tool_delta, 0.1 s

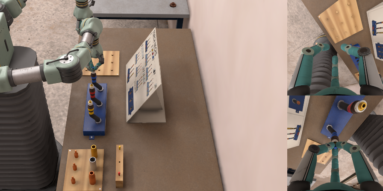R -203 1181 1317, -4 100 0, -100 -4 -4, 3, tips 0 -10 146, 9 5 146, -8 4 146. L -263 1130 1542, 0 100 0, 100 0 4, 35, tips 0 26 146, 22 -13 146, -22 -13 146. Base. Camera 1375, 2 72 69, 100 -3 0

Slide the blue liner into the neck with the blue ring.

R500500498500500500503t500497500i502501500m498501500 L500500500500500500501t500499500i500501499m500501500 B500500500
